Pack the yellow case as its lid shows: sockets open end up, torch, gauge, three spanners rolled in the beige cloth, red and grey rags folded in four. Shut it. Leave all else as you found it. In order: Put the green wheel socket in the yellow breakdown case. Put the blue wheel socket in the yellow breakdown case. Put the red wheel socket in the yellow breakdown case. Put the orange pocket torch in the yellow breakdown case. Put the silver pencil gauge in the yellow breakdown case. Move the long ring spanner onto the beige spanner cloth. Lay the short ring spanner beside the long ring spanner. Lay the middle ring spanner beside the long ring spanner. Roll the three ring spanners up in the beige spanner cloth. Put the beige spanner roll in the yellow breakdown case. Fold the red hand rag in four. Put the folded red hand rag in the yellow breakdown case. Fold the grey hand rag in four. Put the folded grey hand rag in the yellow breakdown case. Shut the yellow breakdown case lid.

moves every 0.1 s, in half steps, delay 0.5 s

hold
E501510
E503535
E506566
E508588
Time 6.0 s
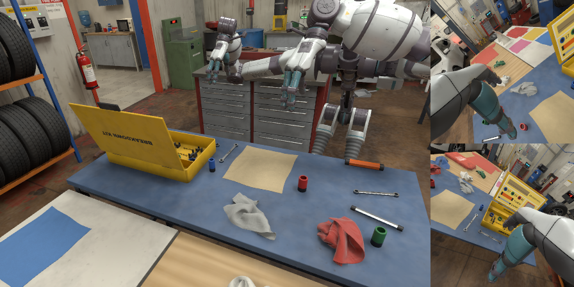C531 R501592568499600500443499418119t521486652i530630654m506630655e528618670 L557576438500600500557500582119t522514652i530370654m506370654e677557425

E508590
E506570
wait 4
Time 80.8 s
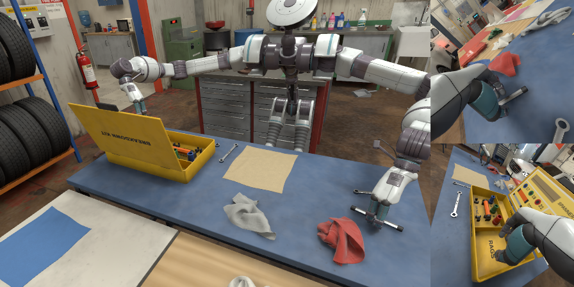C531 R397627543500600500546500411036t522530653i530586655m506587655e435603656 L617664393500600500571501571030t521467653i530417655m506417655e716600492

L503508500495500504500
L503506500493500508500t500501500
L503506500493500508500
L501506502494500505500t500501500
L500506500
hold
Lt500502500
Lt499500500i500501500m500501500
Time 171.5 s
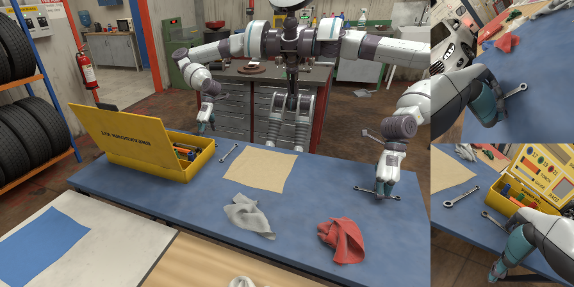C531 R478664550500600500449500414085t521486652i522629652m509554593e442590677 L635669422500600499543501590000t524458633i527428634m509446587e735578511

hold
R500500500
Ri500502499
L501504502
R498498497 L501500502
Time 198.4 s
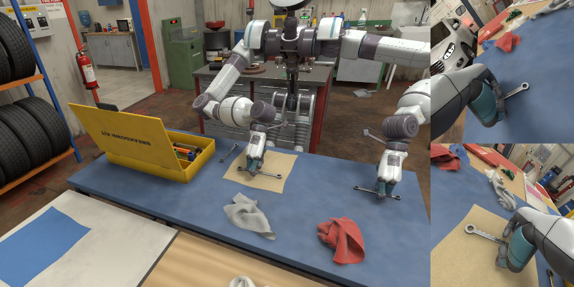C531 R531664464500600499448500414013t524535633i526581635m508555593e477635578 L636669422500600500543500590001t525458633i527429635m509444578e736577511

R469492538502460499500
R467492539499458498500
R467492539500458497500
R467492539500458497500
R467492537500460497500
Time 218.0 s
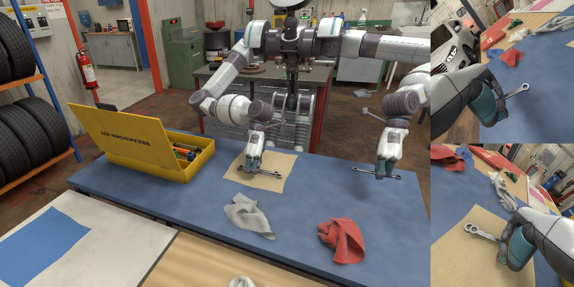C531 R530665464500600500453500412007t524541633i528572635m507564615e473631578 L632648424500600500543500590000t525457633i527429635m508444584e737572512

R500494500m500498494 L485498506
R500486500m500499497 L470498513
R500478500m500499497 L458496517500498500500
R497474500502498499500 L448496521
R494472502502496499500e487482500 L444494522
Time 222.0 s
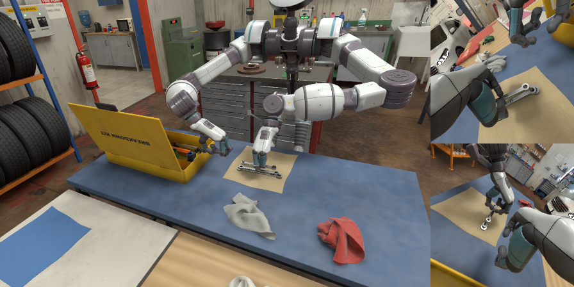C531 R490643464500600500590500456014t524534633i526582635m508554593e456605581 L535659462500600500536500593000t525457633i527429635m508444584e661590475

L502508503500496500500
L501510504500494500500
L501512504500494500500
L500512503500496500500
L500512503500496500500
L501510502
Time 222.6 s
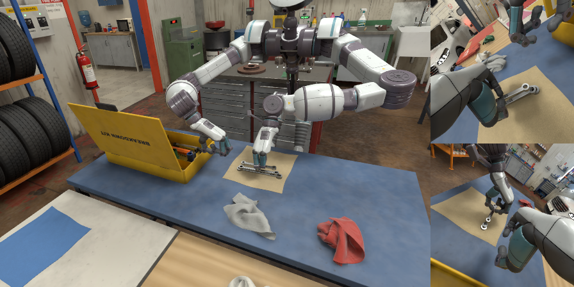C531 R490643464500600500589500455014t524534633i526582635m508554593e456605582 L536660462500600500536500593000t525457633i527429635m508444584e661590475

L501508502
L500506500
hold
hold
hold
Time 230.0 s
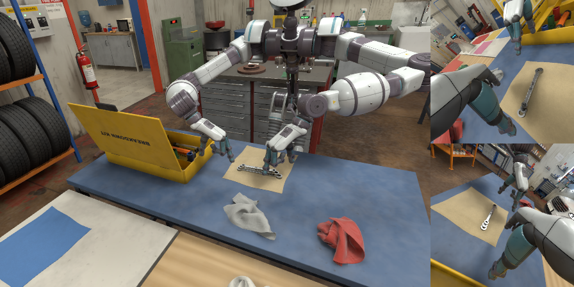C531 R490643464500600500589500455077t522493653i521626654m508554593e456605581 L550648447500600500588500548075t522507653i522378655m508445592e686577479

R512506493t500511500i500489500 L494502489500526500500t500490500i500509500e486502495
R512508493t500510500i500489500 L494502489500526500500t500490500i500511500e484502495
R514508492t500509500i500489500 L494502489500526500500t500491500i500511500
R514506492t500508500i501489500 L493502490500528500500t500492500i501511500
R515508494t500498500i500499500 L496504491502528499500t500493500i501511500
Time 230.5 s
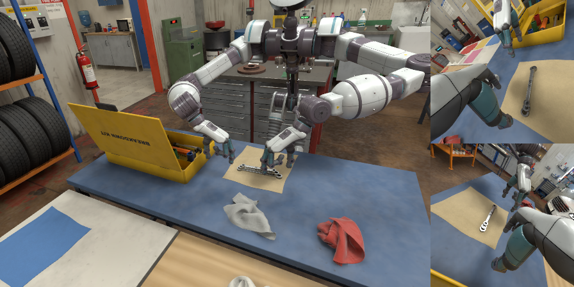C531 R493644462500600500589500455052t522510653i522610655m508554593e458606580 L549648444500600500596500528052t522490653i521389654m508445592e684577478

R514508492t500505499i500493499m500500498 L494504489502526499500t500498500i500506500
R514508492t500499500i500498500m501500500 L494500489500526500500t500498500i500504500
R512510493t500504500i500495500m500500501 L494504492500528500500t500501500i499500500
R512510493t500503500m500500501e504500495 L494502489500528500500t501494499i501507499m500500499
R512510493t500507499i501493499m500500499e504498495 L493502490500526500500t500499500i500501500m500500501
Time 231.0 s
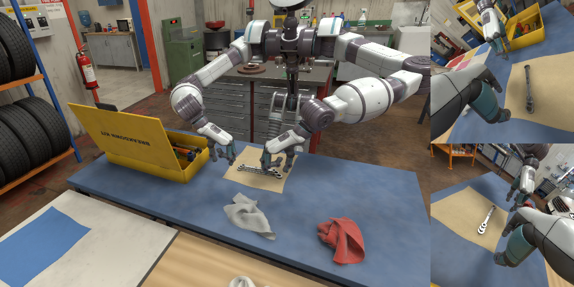C531 R497646460500600500589500455027t522526653i522591655m508554593e460608577 L547649442500600499600500502028t521474653i522406654m508445592e678580477

R511512494t501517496i502483496m500500496 L494502489500526500500t500499500m500500501
R509516496t500500501i500500501m500500501 L494506489500526500500t500491498i501508499m500500499
R508518497t500502500i500498500m499500500 L493506490500524500500t500501500i500500501m501500500e462504493
R506518498t499492502i498509502m500500502 L496506491500522500500t500497500i500502500
R506518498 L495512494499516498500t499505501i499497501m500500501
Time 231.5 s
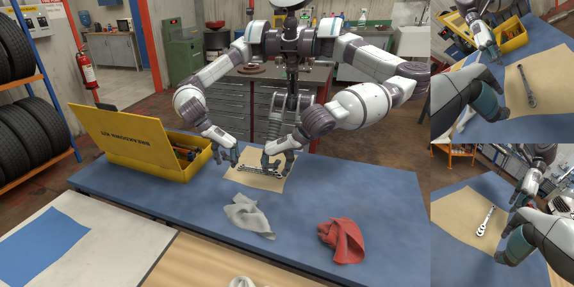C531 R500648459500600500589500455023t522528653i522588655m509554593e461608576 L546649439500600500598500480023t521471653i522411654m508446592e673583476

R508520497i499505501 L499520496500508497500
R506520495i500502500 L500524500t500503500i500499500
R505518496 L502526499
R506516498 L500526500500500500500
R506514498 L500522500
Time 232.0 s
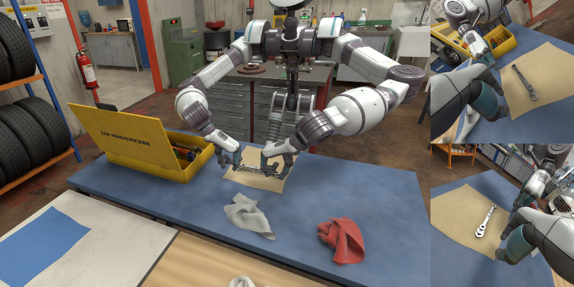C531 R503653458500600500590500455016t522533653i523583654m508554592e462610575 L544650436499600500591501458017t522467653i523415655m509446592e664586475

R504512499 L500516500
L500512500
R502502499
hold
hold
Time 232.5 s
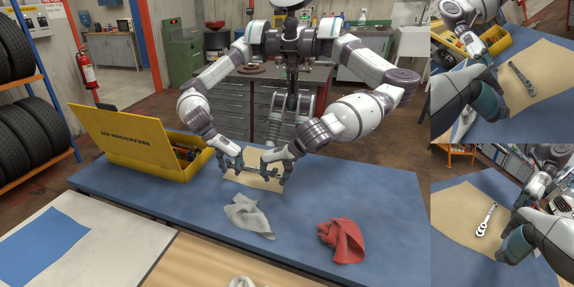C531 R504657457500600500589500455020t521530653i523586655m509554593e464612574 L544657436500600500590500456020t521470653i523414655m509446593e662589475

hold
R500502500 L500502500
R497506500 L500506500
R496510498 L498512501
R495512496 L498516501
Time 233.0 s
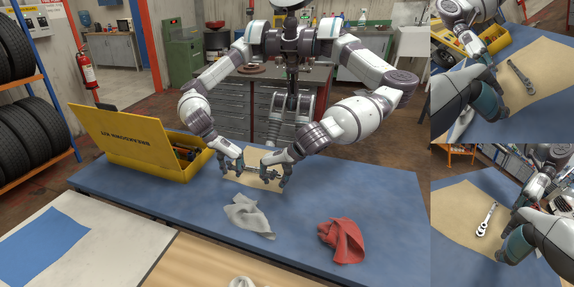C531 R505659456500600500589500455020t521530653i523586655m509554593e464613574 L544659436500600500590500456020t521470653i523414655m509446593e662590476

R495512496 L498516501
R496512498 L498516501
R499510498 L500514503e500500500
R499510498 L500510503
L500506500
R500506500
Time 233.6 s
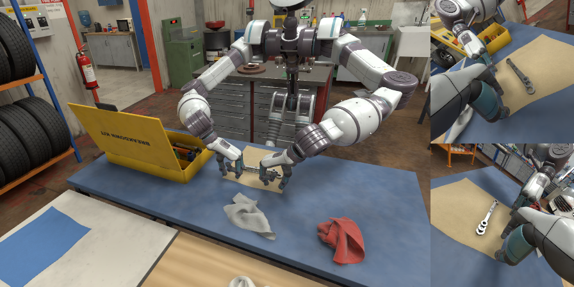C531 R504661456500600500590500455020t521530653i523586655m509554593e465614574 L544662436500600500590500456020t521470653i523414655m509446593e662591476

hold
hold
R502506499t500504500i500497500 L497504500t500497500i500503500
R503506498t500505500i500496500 L496504501t500495500i500504500
R505506496t500505500i500496500 L494504502i500504500
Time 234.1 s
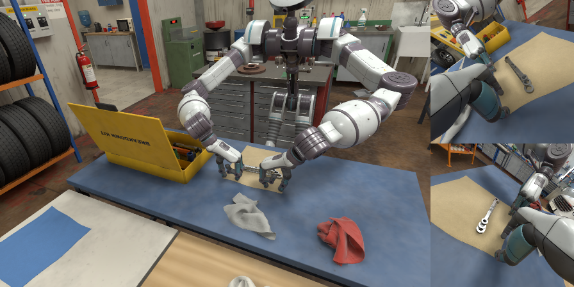C531 R503662456500600500589500455020t521530653i523586655m509554593e465614574 L544664437500600500590500456020t521470653i523414655m509446593e661592476

R503506498t500505500i500496500 L494504502t500496500i500505500
R503506498t500504500i500496500 L494504502t500497500i501505500
R505506496t500504500i500496500 L494504502t500497500i501505500
R505506496t500504500i500495500 L494504502t500497500i501505500
R506506498t500504500i501495500 L494504502t500497500i501505500
R506506498t500504500i501495500 L494504502t500496500i501505500
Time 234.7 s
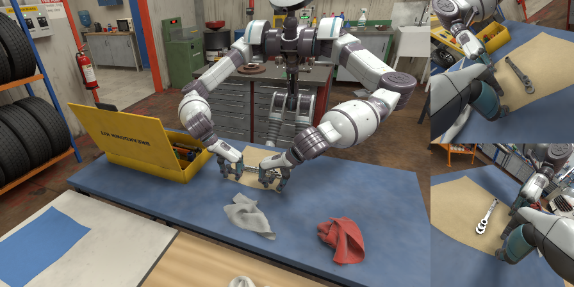C531 R504662455500600500589500455014t521534653i523583655m509554593e466614573 L543664437500600500590500456014t521466653i523417655m509446593e661592476

R506506498t500504500i501495500 L495504504i500505500
R505506496t500504500i500495500 L495504504t499496500i500505500
R505506496t500505500i500495500 L496504501t499496500i500505500
R505506496t500505500i501495500 L496504501t500496500i501505500
R505506496t500505500i501495500 L496504501t500496500i501506500
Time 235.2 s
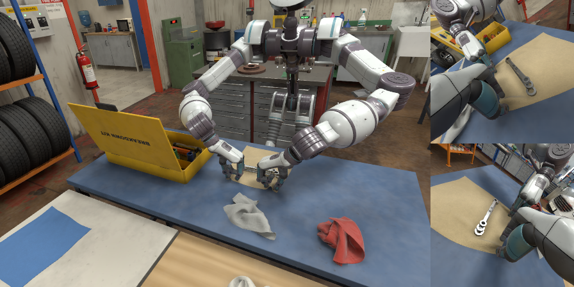C531 R506662454500600500589500455005t521540653i524576655m509554593e466614573 L541664438500600500590500456006t522462653i524425655m508446593e660592476

Rt500505500i501494500 Lt500496500i501506499
Rt500506499i501494499 Lt500496500i501506499
Rt500500499i501493499 L500504500t500495500i501506499
Rt501506498i501493498 Lt500494500
Rt502516494i503483494m500500497 Lt501494498
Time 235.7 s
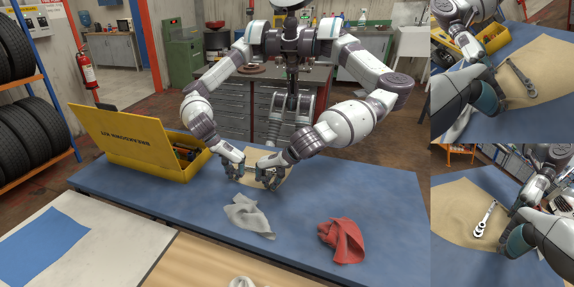C531 R507662454500600500589500455000t521545654i525570655m509554593e467614572 L540664439500600500590500456000t521456653i525432655m508446593e659592476

Rt503527490i505475489m500499496 Lt502484494i503517494m500500497
R498504501t503529488i505472487 Lt503475490i505527489m500501496
R500502503t503528489m500500496 L500502500t503471489i505530487
R500500503m500500496 L503500500t503471488m500500496
R500496503m500500496 L504494502t503470488m500500496
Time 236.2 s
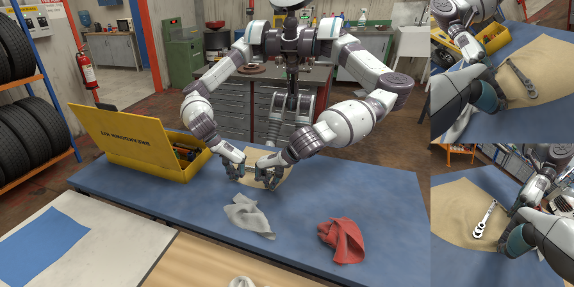C531 R507662454500600500589500455000t521546653i525566655m509554593e467615572 L540663439500600500590500456000t521454654i525433656m508446593e659592476

R501492504m500500496e492490503 L505488504m500500496
R502486506m500500496 L504484505m500500496
R503484508m500500496 L503484508m500500496
R503486508m500501497 L503486508m500500496
R502488506m500501498 L505486506m500500497
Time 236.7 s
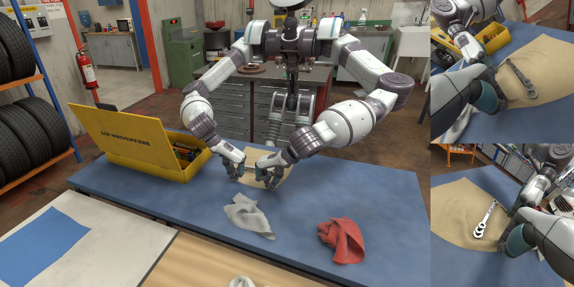C531 R507662454500600500589500455000t521549653i525566655m509554586e467615572 L540664439500600500590500456000t521455654i525436655m508446588e659592476

R502488506m500502498 L504486505m500499497
R502490506 L504486505
R501490504 L502490503m500498499e506488498
L502494503
hold
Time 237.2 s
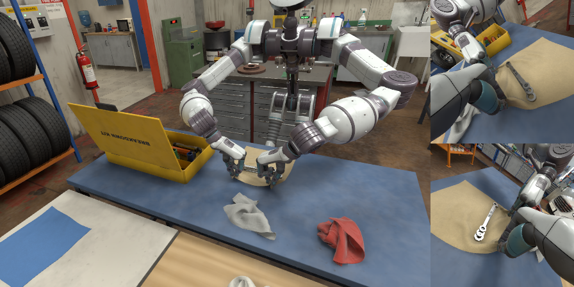C531 R508659456500600500589500455000t521549653i525566655m509554580e465613573 L541660440500600500590500456000t521455654i525436655m509446581e661591476

R500500500 L500498500
hold
hold
L500502500
hold
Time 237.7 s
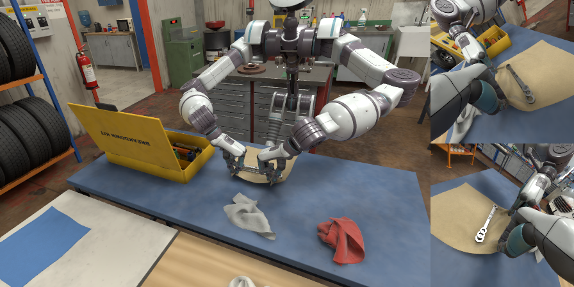C531 R508657457500600500589500455000t521549653i525566655m509556579e464612574 L542657441500600500590500456000t521455654i525436655m509444579e663588475

R501498502 L501500502498500501500
R502496503497500500500 L502496506497500502500
R504494509496500501500 L506492511495500504500
R507492512492500503500 L508488517492500503500
R508488517492500503500 L512486519492500503500
R509488518491500504500 L510484520492500503500
R509490518491500504500 L510486520494500505500
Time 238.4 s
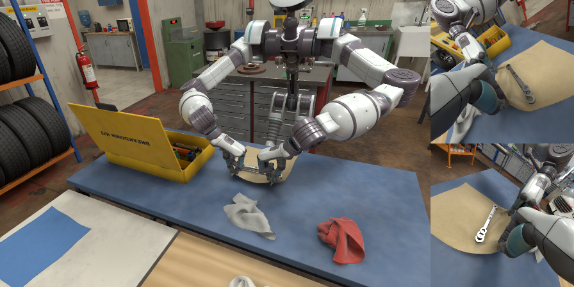C531 R508656457500600500589500455000t521549653i525566655m509556579e464612574 L542657441500600500590500456000t521455654i525436655m509444579e663588475

R509490518491500504500 L510488520491500504500
R509492518492500503500 L511492522491500504500
R512494519492500503500 L512494523491502504500
R510496520492500503500 L512496523494500505500e530490507
R508496521491500504500 L511496524494500505500
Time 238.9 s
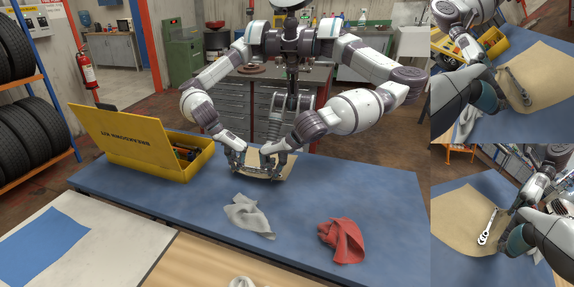C531 R510654460497600494589500455000t521549653i525566655m509556579e461613579 L544654445497600494590500456000t521455654i525436655m509444579e670587476

R508498521491500504500 L511496522491500504500
R508502521491500504500 L511500524491500504500
R512502519491500504500 L512502523489500506500
R510504520489500506500 L512506523489500506500
R510508520489500506500e486502528 L514510522489500506500
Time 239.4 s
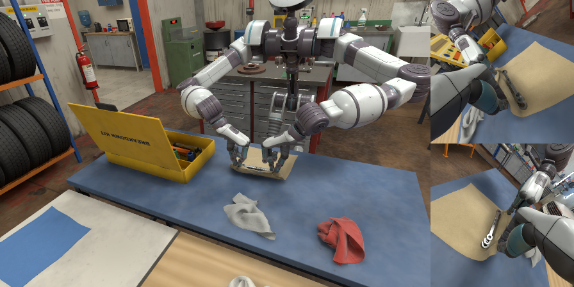C531 R512652464493599486589500455000t521549653i525566655m509556579e458614585 L546652450493599486590500455000t521455654i525436655m509444579e678585478

R510508520489500506500 L511510522489500506500
R510510520489500506500 L509512523489500506500
R510510520488500504500 L510514520489500506500e524498509
R509512518489500506500 L510516520489500506500
R508512517489500506500 L510516517489500506500
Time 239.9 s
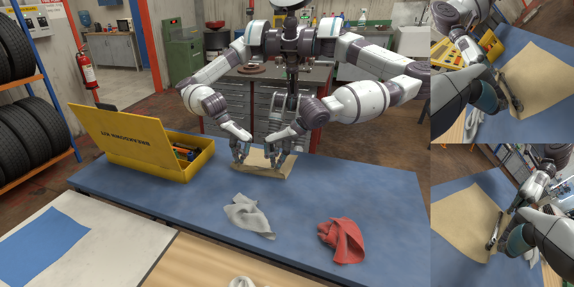C531 R514652469489597478589500455000t521549653i525566655m509556579e455615592 L549652456489597477590500456000t521455654i525436655m509444579e686584480

R509514516491498504500 L508518517491500504500
R508512514492500503500 L506516515492502503500
R504508509494500502500 L506512511495500504500
R501508504 L505510506497500502500
R501504502498500501500
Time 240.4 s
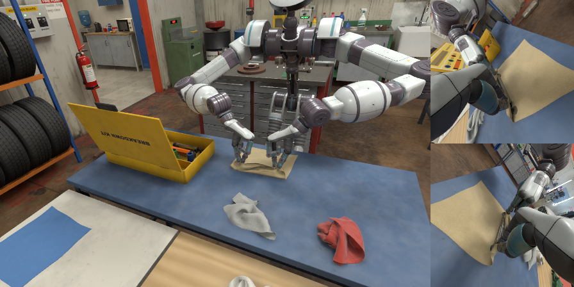C531 R516655474483593467589500455000t521549653i525566655m509556579e452617601 L552655461484593467590500456000t521455654i525436655m509444579e693585483

hold
Rt503521492i504478491 L500502500
Rt503520493i504480492
Ri504479492
Rt502521492i502478491
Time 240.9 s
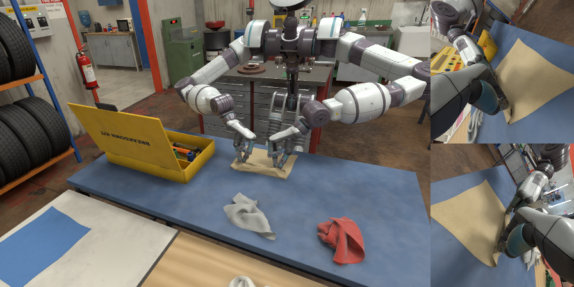C531 R518657476482591462590499456000t521549653i525566655m509556579e451618604 L553658464481591462590500455000t521455654i525436655m509444579e696587484

hold
hold
Rt509512496i502486494
Rt511513496
Rt511515495i503484492
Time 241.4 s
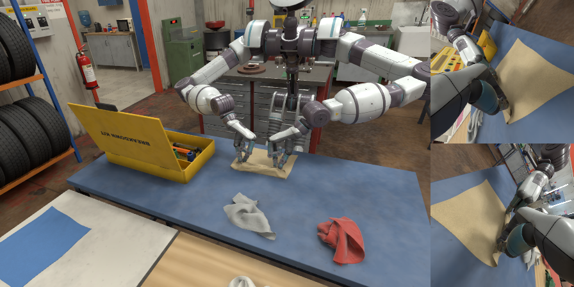C531 R518657476481591462590500455000t520552652i533563655m509556579e451618604 L553658464481591462590500455000t521455654i525436655m509444579e696587484

Rt511517494i503484492
Ri503484492
R501500502t511517494i503483492
R501502504t511517494 L502502503
R502502509t511518494i503482491 L505502506
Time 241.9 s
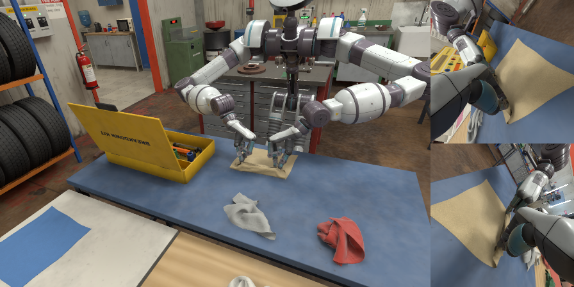C531 R518657476481591462590500455000t512558649i526556652m509556579e451618604 L553658464481591462590500455000t521455654i525436655m509444579e696587484

R504502512t511519493i503482491 L504502509
R507502512 L506502511
R508504514t511520492i503482490 L507504512
R506504515502500499500 L508506511502500499500
R505506514 L506506511503500498500
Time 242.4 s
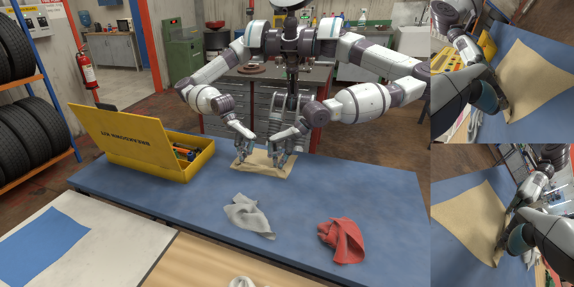C531 R518657477481591462590500455000t512559649i527554652m509556579e451619604 L553658464481591462590500455000t521455654i525436655m509444579e696587484

R504508512504500499500 L506508511503500498500
R506510511506500498500i503485492 L504510509503500498500
R504510509 L506510508504500499500
R504510509503500498500 L503508508506500498500
R503508508503500498500 L502506506
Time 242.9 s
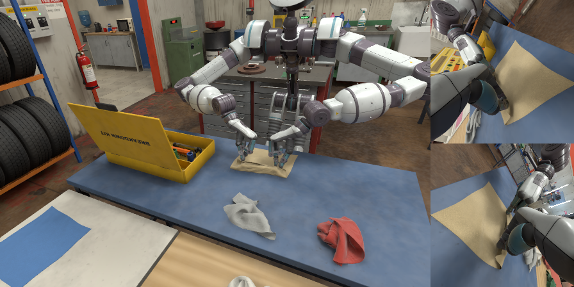C531 R520658480481591462590500455000t512560649i528552651m509556579e451619607 L555659467481591463589500455000t521455654i525436655m509444579e698587485

L500504503
R501502502
hold
hold
hold
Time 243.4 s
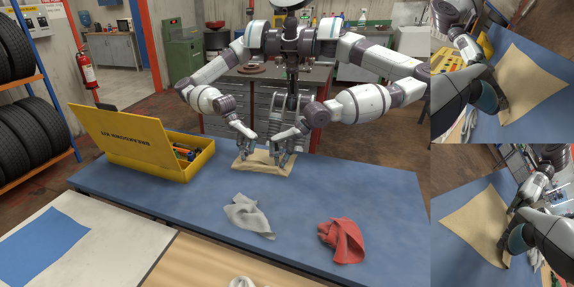C531 R521660483483592466589500455000t512560649i527552651m509556579e451620608 L556662470483593466589500455000t521455654i525436655m509444579e698588485

hold
hold
hold
hold
hold
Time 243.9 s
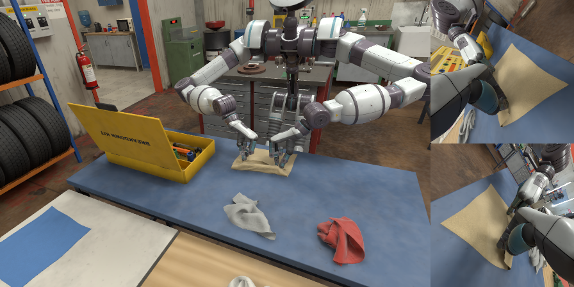C531 R521661484483593466589500455000t512560649i527552651m509556579e451620608 L556662470483593466589500455000t521455654i525436655m509444579e698588485

Rt509492504i498513505m500499503
Rt508491504i499513505m500498507
Rt510505499i502496498
Rt511517494i504484492m500499503
Rt511521492i503481490m500500498
Rt511520492m500500497
Rm500500497
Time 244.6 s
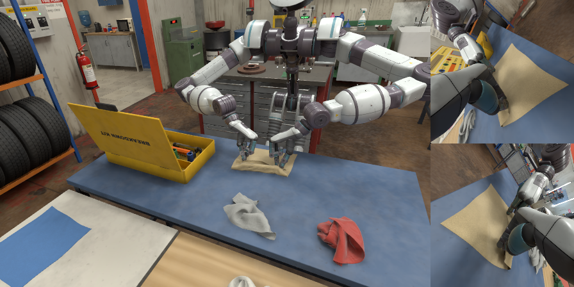C531 R521661483483593466589500455000t512558650i527555652m509556580e451620608 L556662470483593466589500455000t521455654i525436655m509444579e698588485

Rm500500497
Rm500500496
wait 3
Rt509492504i499513505m500499500
Rt508492504m500498505
Rt510508498i502494498m500498506
Rt511519492i504482491m500499503
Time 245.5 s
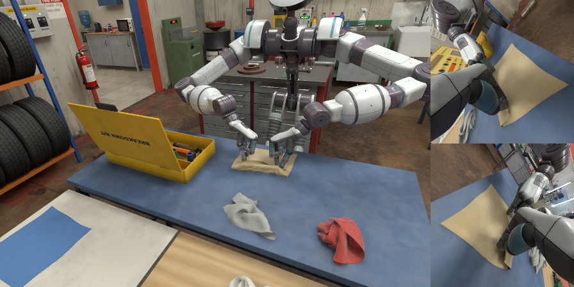C531 R521661483483593466589500455000t512560650i527552651m509556580e451620608 L556662470483593466589500455000t521455654i525436655m509444579e698588485

Rt511521491i503480490m500500498
hold
Ri503484491m500500497
Rm500500496
hold
Rt508492504i498514505m500499501
Rt506491504i499515506m500500502 Lt503472489i505527488
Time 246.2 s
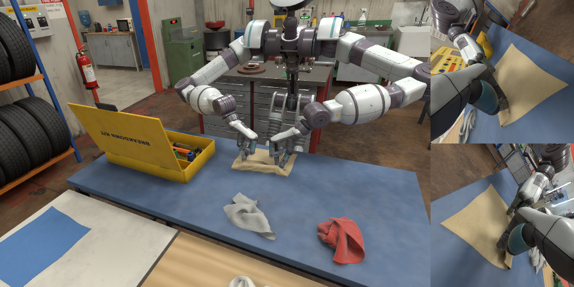C531 R521661483483593466589500455000t512560650i527552651m508555583e451620608 L556662470483593466589500455000t521455654i525436655m509444579e698588485

Rt505487503i499518506 Lt502483494i503514494m500501504
Rt505483502i499518504m500498506 Lt500499498i499495499m500500507
Rt505484502i498519503m500499506 Lt500508500i498488500m500501512
Rt506486502i499516501m500500507 Lt500510500i497486499m500501510
Rt504493501i497511499m500500506 Lt500510501i498488500
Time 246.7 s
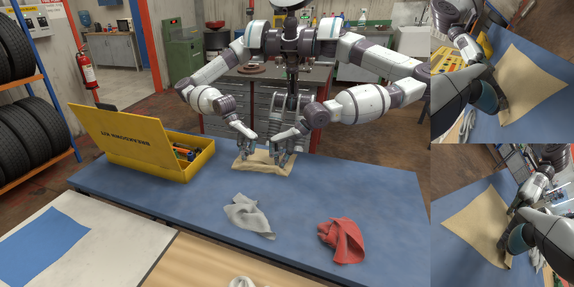C531 R521661483483593466589500455000t512559650i527553651m508556582e451620608 L556662470483593466589500455000t521455654i525436655m509444579e698588485

Ri498506499 Lt500503500i499496500
Rt503499500i498502499 Lm500500501
hold
Li500501500
hold
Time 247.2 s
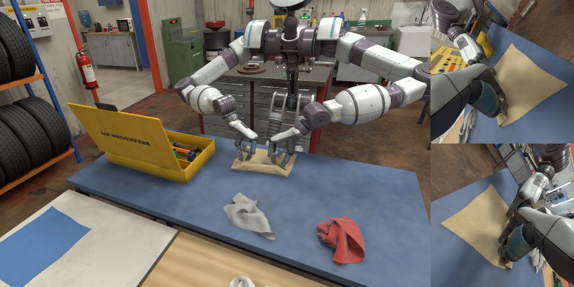C531 R521661483483593466589500455002t517542652i526573656m508555588e451620608 L556662470483593466589500455004t521459653i524425655m509445590e698588485

hold
R500496500502500499500 L501496502502500499500
R498492501504500499500 L503492500
R498486504504500499500 L504484502503500498500e500486497
R499482506506500498500 L505480504508500497500e499482496
R499476508509500496500 L507474502509500496500
R497472510512500493500 L510474503512500493500
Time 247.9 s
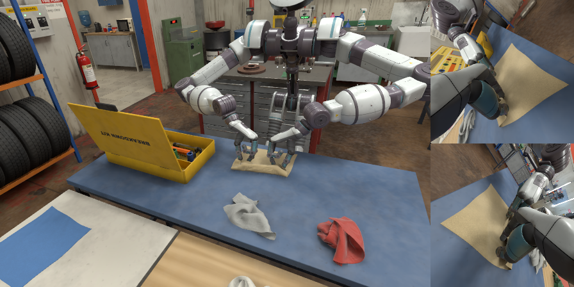C531 R521661484483593466589500455008t522538653i524578655m508554593e451620608 L556662470483593467590500455009t521463653i523421655m509446593e698588485

R496470515516500491500 L515472504517500492500
R496470521520500490500 L522472506520500490500
R493468525522500489500e493474490 L526470505522500489500
R493468525524500489500 L529468506523500488500
R495472526524500489500 L528470507523500488500
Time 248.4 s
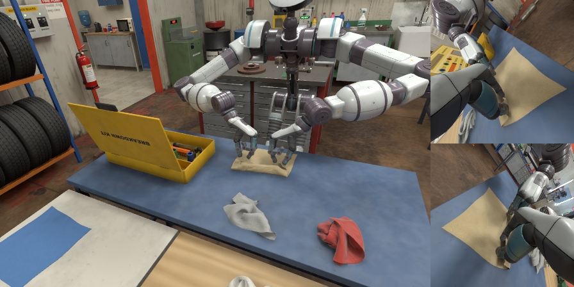C531 R521656486486595473589500455008t522538653i524578655m508554593e450617606 L558657471486595473589500455009t521463653i523421655m509446593e698584485

R495474524522500489500 L525474507522500489500
R496480518518500491500 L518480504517500492500
R497486510512500493500 L511488502512500493500
R501496504 L506496501
R498498501
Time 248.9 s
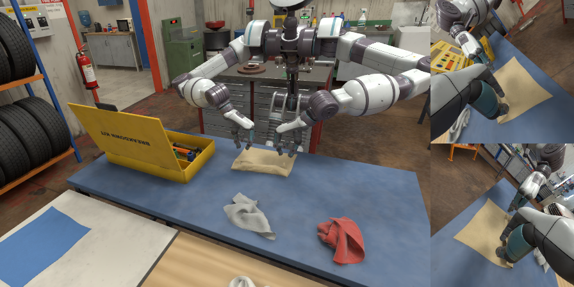C531 R520649492494599489589500455008t522538653i524578655m508554593e448613605 L564650473494599489590500455009t521463653i523421655m509446593e699581485

hold
hold
R505504506t499497500i499503500 L502504506t500502500i500498500
R511510512t500493500i499506500 L504508515t500506500i499494500
R518516521t500490500i499509500 L506516528t500509500i499491500
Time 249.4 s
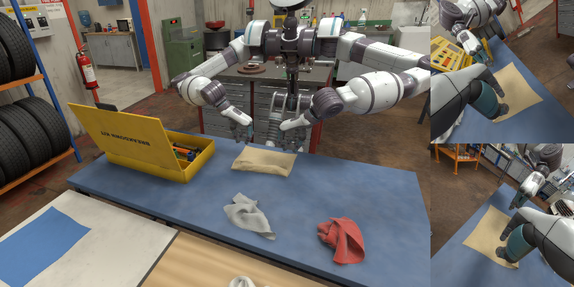C531 R520645496500600500589500455008t522538653i524578655m508554593e448611604 L568646474500600500590500455009t521463653i523421655m509446593e699580484

R525520531i499508500 L509522538t500508500i499492500e515500506
R529524539 L512526546
R530526540 L513524548
R531526539e498506524 L511526549
R531528539 L510528547
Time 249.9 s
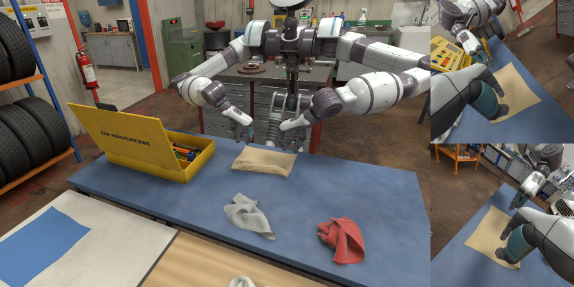C531 R521646497500600500589500455014t521534653i523582654m508554593e448611604 L568647476500600500590500455014t521466653i523418655m509446593e699580485

R527526533 L509528538
R520530527 L508530531
R511528514 L503526518
R506526508 L502526509
R501526502 L501526502
